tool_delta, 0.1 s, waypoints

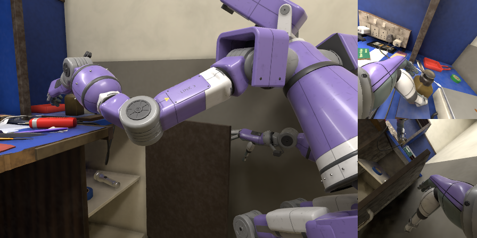R 233 284 1036, -49 71 51, -73 -65 21, 96, tips 15 -12 123, 21 106 124, 4 106 125, -13 107 122. L -393 63 924, 2 58 82, 100 2 -3, 73, tips 15 -3 125, 21 -90 126, 4 -91 125, -12 -91 122. Camera 492, 0 15 99, 100 0 0

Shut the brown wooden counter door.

R500500500500500500500t500500500i500500500m500500500r500500500 L493527466504489499499t499501500i500501500m500501500r500501500
